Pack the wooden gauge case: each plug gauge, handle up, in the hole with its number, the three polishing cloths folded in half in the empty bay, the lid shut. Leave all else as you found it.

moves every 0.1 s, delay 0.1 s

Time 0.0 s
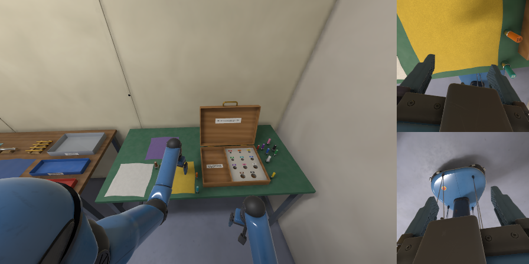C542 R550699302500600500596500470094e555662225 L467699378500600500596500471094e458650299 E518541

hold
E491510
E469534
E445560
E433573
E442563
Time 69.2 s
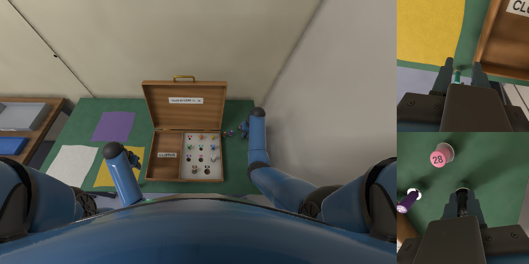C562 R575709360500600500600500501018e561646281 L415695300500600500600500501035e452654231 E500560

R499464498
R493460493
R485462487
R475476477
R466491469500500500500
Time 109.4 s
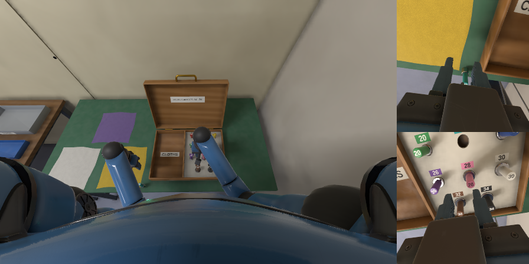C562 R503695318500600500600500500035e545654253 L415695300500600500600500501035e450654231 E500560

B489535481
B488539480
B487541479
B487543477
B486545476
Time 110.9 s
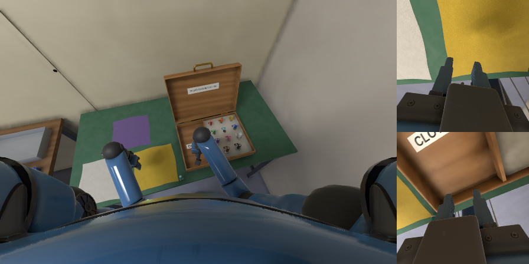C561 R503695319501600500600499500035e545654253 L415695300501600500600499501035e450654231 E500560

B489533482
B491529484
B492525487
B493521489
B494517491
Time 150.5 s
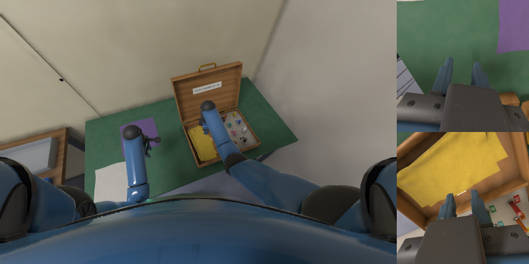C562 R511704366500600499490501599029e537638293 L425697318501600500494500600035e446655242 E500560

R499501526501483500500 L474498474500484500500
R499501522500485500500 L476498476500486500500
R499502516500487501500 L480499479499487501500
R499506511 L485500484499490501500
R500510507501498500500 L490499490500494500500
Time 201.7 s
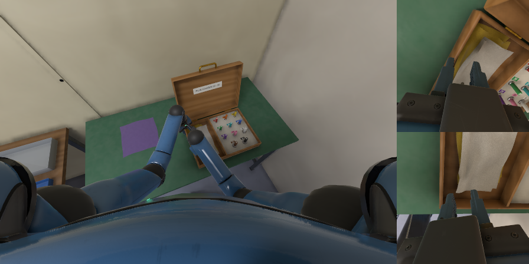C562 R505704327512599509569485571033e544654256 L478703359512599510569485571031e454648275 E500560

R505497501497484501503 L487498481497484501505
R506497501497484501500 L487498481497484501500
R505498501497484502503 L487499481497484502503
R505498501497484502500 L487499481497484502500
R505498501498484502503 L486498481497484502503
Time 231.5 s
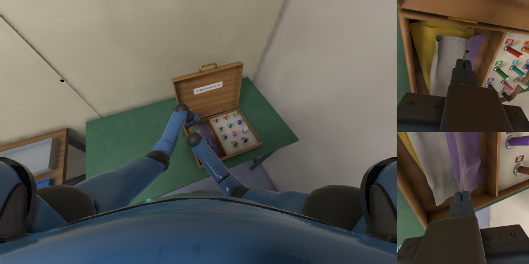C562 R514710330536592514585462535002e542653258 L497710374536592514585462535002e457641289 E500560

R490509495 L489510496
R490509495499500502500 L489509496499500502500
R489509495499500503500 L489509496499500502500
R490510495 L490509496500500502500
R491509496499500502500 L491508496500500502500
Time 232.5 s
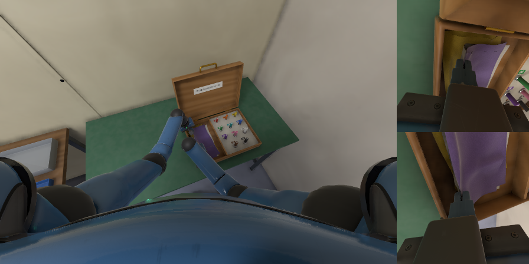C562 R506718327530595512588468536002e540652259 L488718370531594512587467536002e455642287 E500560

L500500500
R500499499
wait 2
R501500500
R501501500500500499500 L500500501501500499500
R502501500501500498500 L501500501501500498500
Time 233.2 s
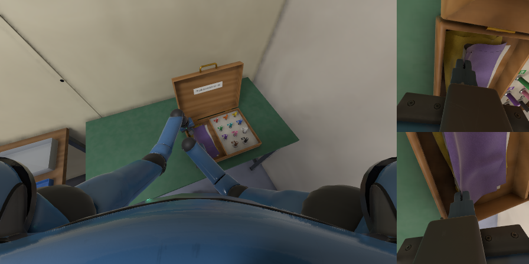C562 R506718327530594512587467536002e539652259 L488718370531594512587466536002e455642287 E500560

R502501500501500497500 L501501500501500498500
R503502500501500497500 L501501500502500497500
R503502501501500497500 L501501501502500497500
R503502501501500496500 L501501501502500497500
R503502501501500496500 L501501501501500497500
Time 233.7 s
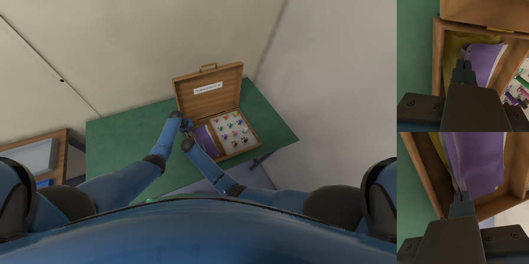C562 R507719328536592515585461535002e538652260 L489719371536592515585461535002e454643286 E500560

R503503500501500496500 L501501501501500497500
R503503501502500497500 L501501501502500497500
R504502501501500497500 L501501500502500497500
R503501500501500497500 L501501500501500497500
R502501500 L501500501501500498500
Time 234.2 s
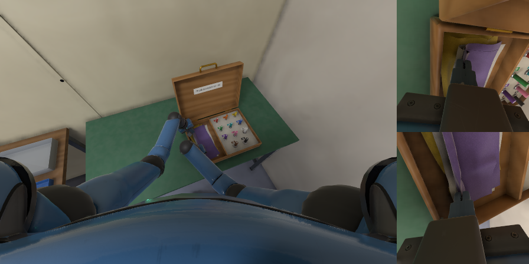C562 R509721328541590517583456534002e537652261 L489720371541590517583456534002e453643286 E500560

R501501500500500499500 L500500501501500499500
R501501500500500499500
hold
L500500500
hold
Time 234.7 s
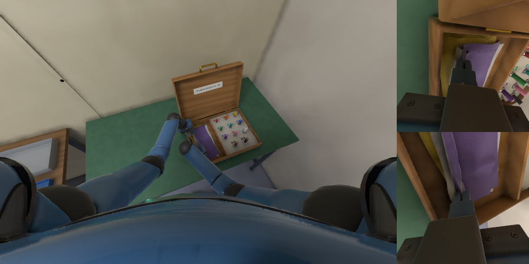C562 R509721328543589518582454534002e537652261 L489720371542589518582454534002e453643286 E500560

hold
R499499499
R498499498499500501500 L499500500500500501500
R497499498499500502500 L498499499499500503500
R496499497499500503500 L498499499499500504500
R495499497499500503500 L498499500499500504500
R495500497499500503500 L499499500499500503500
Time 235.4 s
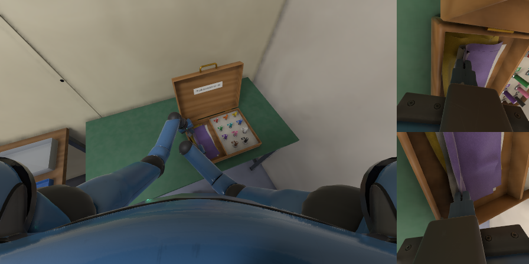C562 R507721327539591516584458535002e538652260 L488720371537591516585459535002e454643286 E500560

R495501497498500504500 L499499499498500503500
R495502497498500504500 L498499499498499503500
R496502498498501503500 L498499500499500503500
R498502499499501503500 L499500500500500502500
R499501499 L500500500500500502500
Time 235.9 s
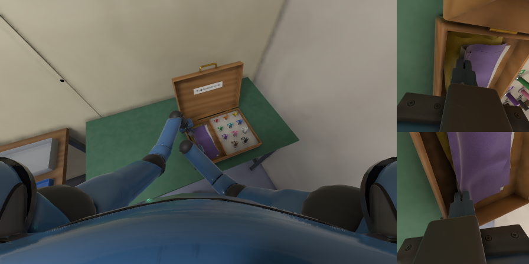C562 R505722326533593514587465535002e538652260 L488720370533593514586464536002e454643287 E500560

L500499500500500501500
hold
hold
R502498500 L501499501
R503496501 L503497502500500499500
R505494501500500499500 L505494502501500499500
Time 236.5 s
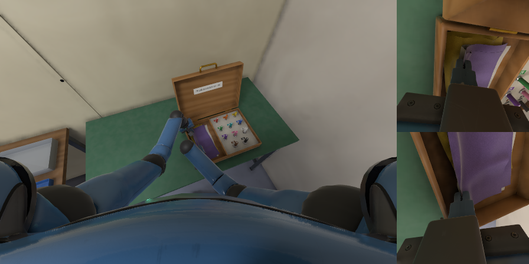C562 R505721327533594514587465535002e539652260 L489719371533593513586464536002e455642287 E500560

R507492502500500498500 L506493502501500499500
R509490503500500498500 L507492503501500498500
R509489503500500498500 L508490504501500498500
R509489503501500498500 L509490504501501498500
R510488504501500498500 L509490504501501498500
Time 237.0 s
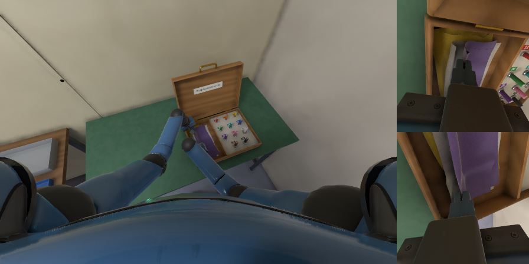C562 R510716328535592515585462535002e540652259 L492715372536592515585461535002e456642287 E500560

R510489504500500498500 L509490504501500498500
R510490503500500498500 L509491504
R511490503 L509492503
R511490504 L509492503
R510491504 L509491504
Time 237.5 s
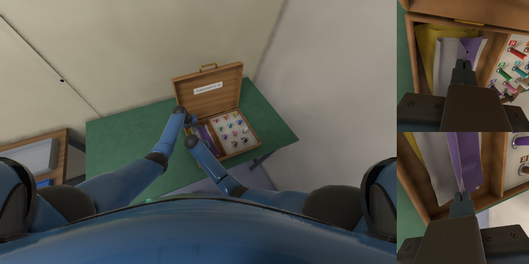C562 R515710331537591515584460536002e542653258 L497710374538591515584459535002e457641289 E500560

R510491504 L510491504
R511491504 L510492504
R511491504 L509492504
R511491504 L509492504
R511491503 L509492504
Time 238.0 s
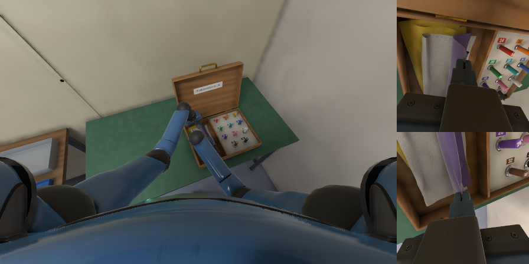C562 R521705333537592515584460536002e544653258 L502706376538591516584459535002e460639291 E500560

R511492504 L510493504
R512493504 L510493504
R511493504 L509493504
R509494503 L507494503
R507496502 L505496502
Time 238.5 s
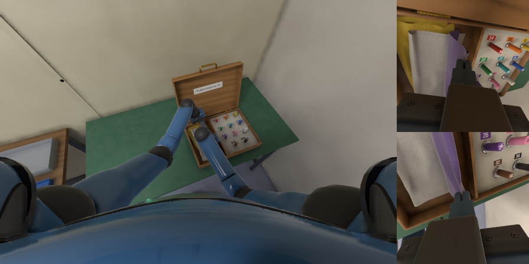C562 R526701336537592515584460536002e545653258 L507702379538591516584459535002e462637294 E500560

R505497501 L504497501
L502498501
hold
hold
hold
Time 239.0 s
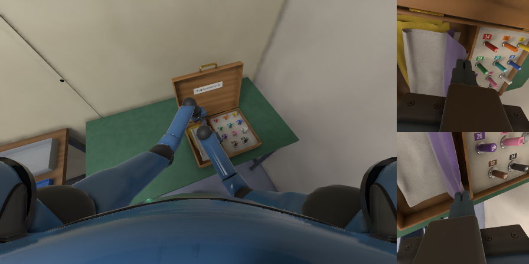C562 R528700336538591515584459536002e545653258 L509701379538591515584459535002e463636294 E500560

hold
R499500499 L499500500
R498501499 L497501499
R496503498 L495503498
R494504497 L494504498
R493504497500501500500 L493504497
R493505497 L492505497
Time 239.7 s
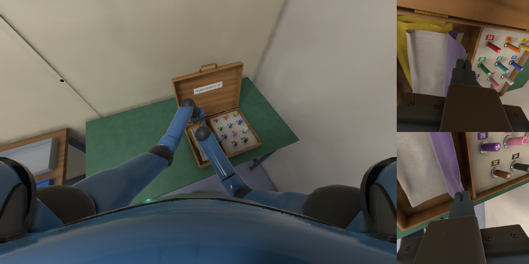C562 R526702335538591515584459535002e545653258 L507702378538591516584459535002e461637293 E500560

R492506496 L492505497
R492506496 L492505497
R493506497 L492506497
R493506497 L493506497
R493506496 L493506497
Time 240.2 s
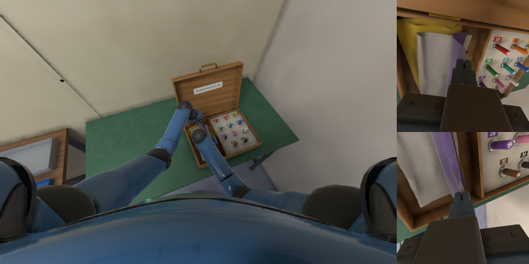C562 R521706333538591515584459535002e544653258 L502706376538591516584459535002e459639291 E500560

R493507496 L493507497
R493507497 L493507497
R493507497 L493507498
R494507497 L493507498
R494507497 L493507497
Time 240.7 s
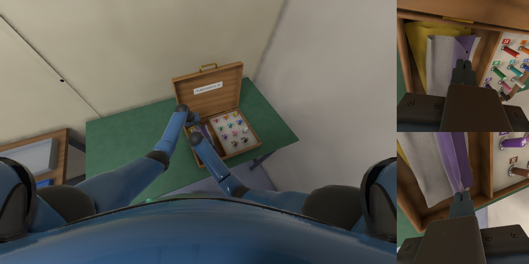C562 R518709332538591515584459535002e543653258 L499710375538591515584459535002e458640289 E500560

R493507497 L493506497
R493507497 L493506498
R494507497 L493507498
R494508497 L493507497
R494508497 L493507498
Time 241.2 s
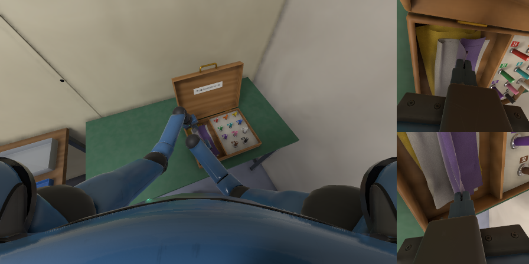C562 R515713331538591515584459535002e541653259 L495714373538591515584459535002e456642288 E500560

R494508497 L494507498
R494508497 L494507497
R495508497 L494507497
R495506497 L494507498
R496505498 L495506499
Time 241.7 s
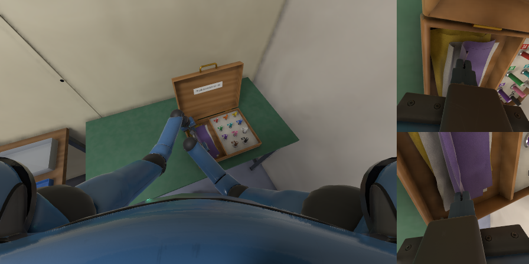C562 R511718329538591515585459535002e540652260 L491718372538591515584459535002e455642287 E500560

R497504499 L496504499
R498503499 L497502499
R499502499
L500500500
hold
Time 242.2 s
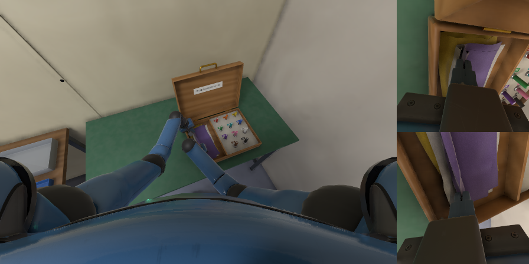C562 R510720329538591515585459535002e539652260 L490719371538591516584459535002e454643287 E500560

hold
R502498500 L501498501
R504496500 L503496501
R506494501 L506494502
R507492502 L508493503
R509490503501500499500 L509491504
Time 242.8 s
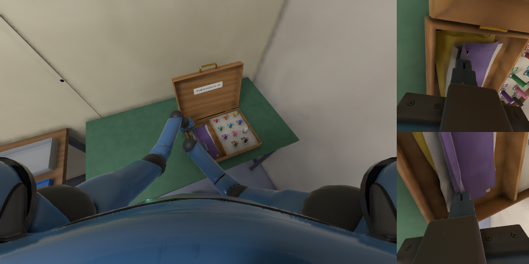C562 R512717330537591515585460535002e540652259 L492717372538591516584459535002e455642288 E500560

R510489503 L510490504
R510489503 L510489504
R511489503 L510489504
R511489504 L510489504
R510489504 L510489505
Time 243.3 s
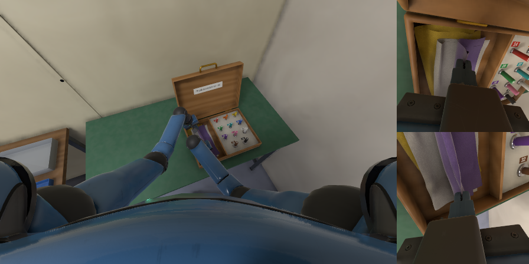C562 R518711332538591516584459535002e543653258 L498712374538591516584459535002e458641289 E500560

R510488503 L510489505
R510489503 L510489504
R511489504 L510489504
R511489504 L510489504
R511489503 L510489504
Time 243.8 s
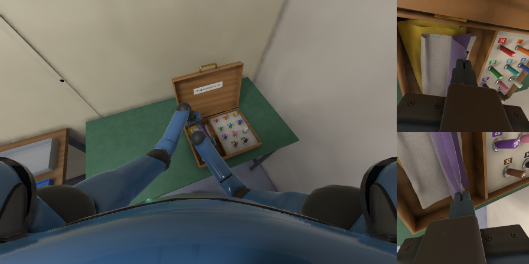C562 R523706334538591516584459535002e544653257 L503706377538591516584459535002e460639292 E500560

R510489503500500500500 L510490504
R510491503 L509490504
R509492503 L508492504
R506494502 L506494503
R504496502 L504496502
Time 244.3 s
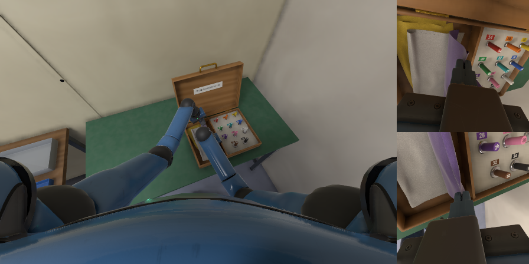C562 R528701336538591516584459535002e545653257 L508701379538591515584459535002e462637294 E500560

R502498501
hold
hold
hold
hold
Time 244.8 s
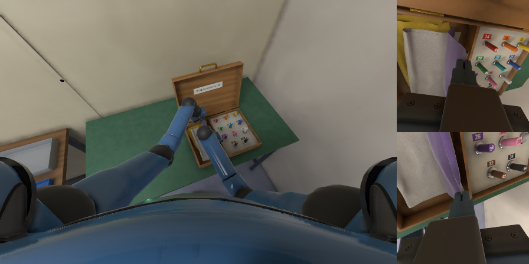C562 R529700336538591516584459535002e546653257 L509701379538591516584459535002e463636294 E500560

hold
hold
L500499500
hold
R500501499 L499501500
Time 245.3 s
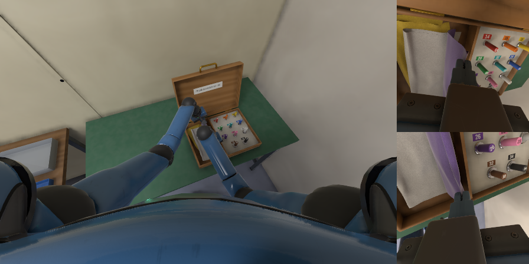C562 R529700336538591516584459535002e545653257 L509701379538591516584459535002e463636294 E500560

R499502499 L498502499
R498504499 L497503499
R498505499 L496504499
R497505498 L495505498
R496506498 L494506498
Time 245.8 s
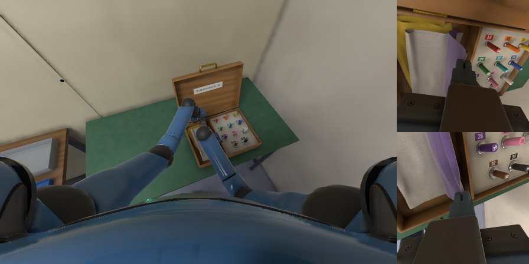C562 R527702336538591516584459535002e545653257 L507703378538591516584459535002e462637293 E500560

R496507498499500500500 L494506498501500501500
R496506497 L494505497
R496505497 L494505498
R495505497 L494505498
R495506497 L494505498
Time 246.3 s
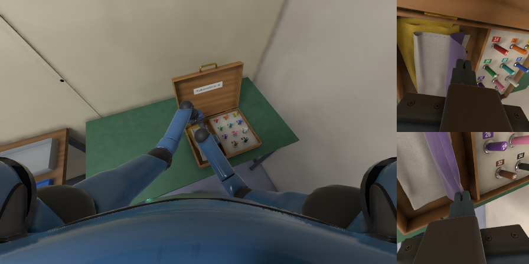C562 R525706335538591515584459535002e545653258 L504706377537591516585460535002e460639292 E500560

R495506498 L494505498
R495505498 L494505498
R495505497 L494505498
R495505497 L494505498
R495505497 L494505498
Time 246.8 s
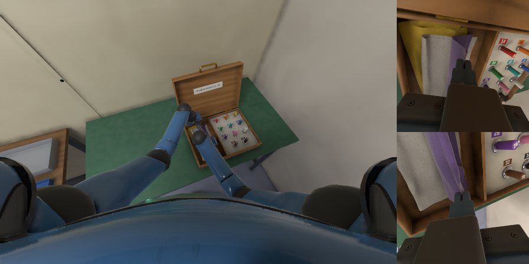C562 R522709334538591515584459535002e544653258 L501709376537591516585460535002e459640290 E500560

R495505497 L494505498
R496505498 L495505498
R496505498 L495505498
R496504498 L495504499
R497503498 L497503499
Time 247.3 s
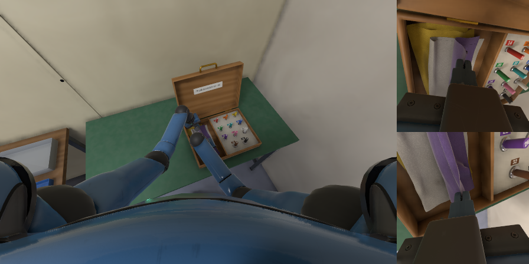C562 R520712333538591515584459535002e543653258 L498712374537591516585460535002e458641289 E500560

L498502499
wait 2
L500499501
hold
R500500499
R499501499 L499500500
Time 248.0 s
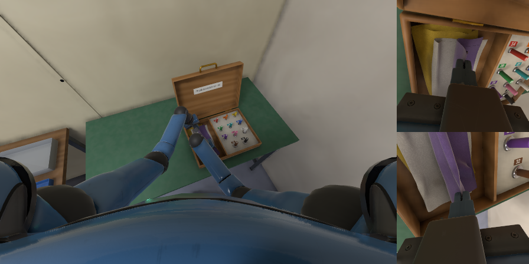C562 R519712332538591516584459535002e543653258 L497712374537591516585460535002e457641289 E500560

R498502499 L498501500
R497503498 L497502499
R496504497 L496503499500500499500
R495505497 L495504499
R494505498 L495504499
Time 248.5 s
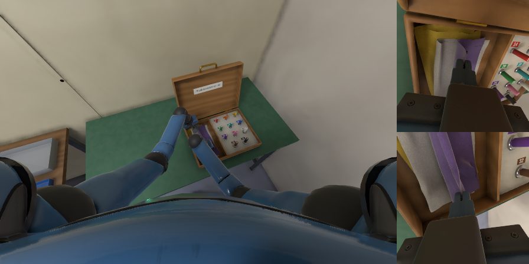C562 R517714332538591516584459535002e542653258 L495714373538591516584459535002e456641288 E500560

R494506497 L494504499
R494506497 L494505498
R494505497500501501500 L495505498
R494505496 L495504498
R494505497500500500500 L494504498
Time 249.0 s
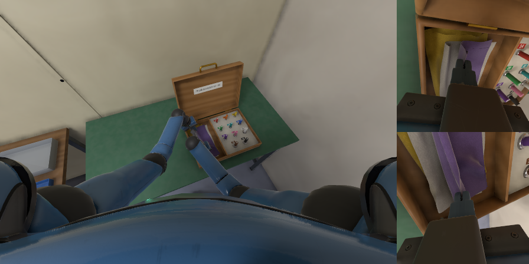C562 R514717330537591515585460534002e541653259 L493717373538591516584459535002e455642287 E500560

R494504497 L494504498500500500500
R494504497 L494503498
R494504497 L494503498
R494503497 L495503499
R495503497 L496502499
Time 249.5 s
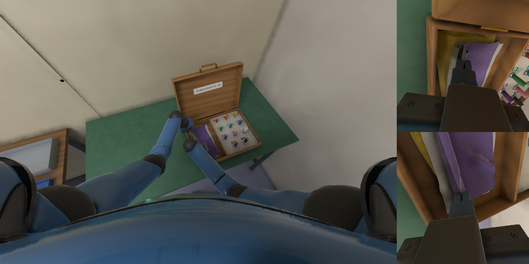C562 R511720329538591516585459535002e539652260 L490719371538591516584459535002e454643286 E500560

R497502498 L497501499
R499501499
hold
R500500499 L500500500
hold
hold
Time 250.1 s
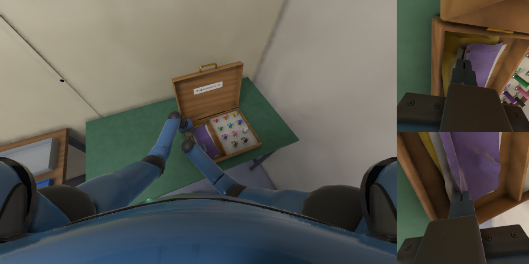C562 R509720328537591516585459535002e539652260 L489719371538591516584459535002e454643286 E500560

R501500500500500500516 L500500501500500500516
hold
L500499500
L500499500
hold
hold
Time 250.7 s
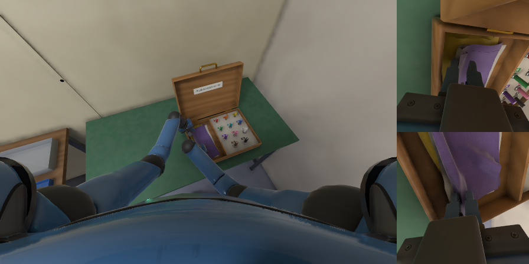C562 R510721328537591516585459535018e539652260 L488719371538591516584459535018e454643286 E500560

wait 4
L501500500
hold
hold
hold
R499494499 L499495499
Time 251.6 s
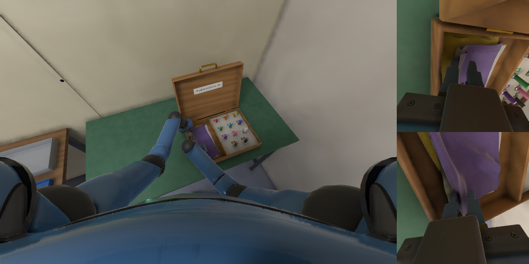C562 R509720328537591516585459535018e539652260 L489720371538591516584459535018e454643286 E500560

R497487498 L497490498
R494480497499500501500 L494484497500500501500
R491474497499500503504 L492480494499500502503
R490467497498500506500 L489476491498500505500
R492465498496499508505 L486476488497500509504
